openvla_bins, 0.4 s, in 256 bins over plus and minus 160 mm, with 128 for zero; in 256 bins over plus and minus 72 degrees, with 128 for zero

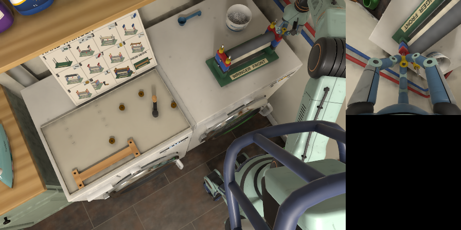R 460 -350 1077, -2 27 96, -68 -71 19, 13, tips 0 -13 145, 13 6 146, -14 7 146. Base. Camera 1125, 0 -29 -96

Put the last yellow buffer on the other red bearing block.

128 130 135 128 128 128 0 128 128 128 128 128 128 128 128 128 128 128 128
